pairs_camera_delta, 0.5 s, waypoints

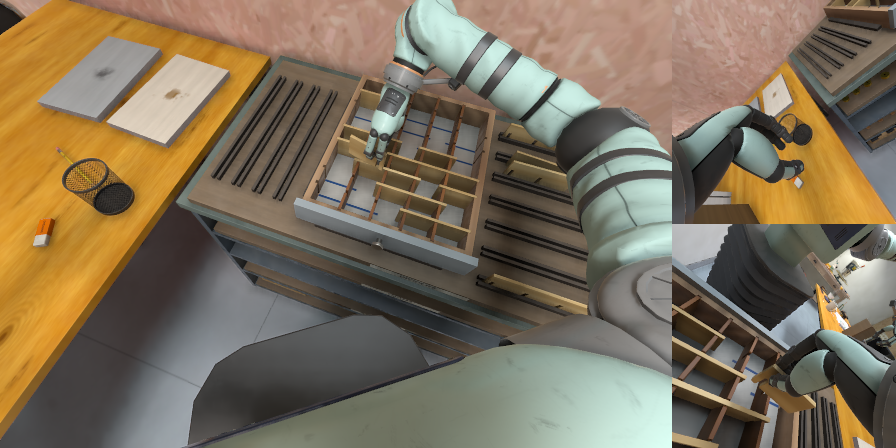R 81 -133 552, -6 48 87, -55 71 -43, 1, tips 13 33 104, 18 46 106, 4 46 105. L -481 10 372, -3 45 89, -17 88 -44, 25, tips 13 -20 104, 18 -58 105, 3 -58 105. Base. Camera 583, 4 -44 -90

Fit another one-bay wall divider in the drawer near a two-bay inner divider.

R: position x=-45 y=+7 z=+14 rotation rx=+1.2 ry=-7.1 rz=-12.7 grip=-1 thumb thumb_x=+3 thumb_y=+18 thumb_z=-8 index index_x=-2 index_y=-11 index_z=-5 middle middle_x=+0 middle_y=-6 middle_z=-3 | L: position x=+0 y=+0 z=+0 rotation rx=+0.1 ry=+0.1 rz=+0.0 grip=+1 thumb thumb_x=+0 thumb_y=+0 thumb_z=+0 index index_x=+0 index_y=+0 index_z=+0 middle middle_x=+0 middle_y=+0 middle_z=+0
